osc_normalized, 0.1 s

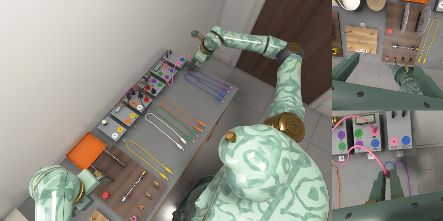R 581 -398 137, 37 10 -92, 25 -97 0, 11. L 416 328 314, 0 0 -100, 0 -100 0, 110. Base. Camera 215 219 974, 30 -34 -89, -74 -67 0

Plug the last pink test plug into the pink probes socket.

[0.066, -0.040, -0.040, 0.043, -0.132, 0.041, 1.00, 0.000, 0.000, 0.000, 0.000, 0.000, 0.000, -1.00, 0.000, 0.000, 0.000]
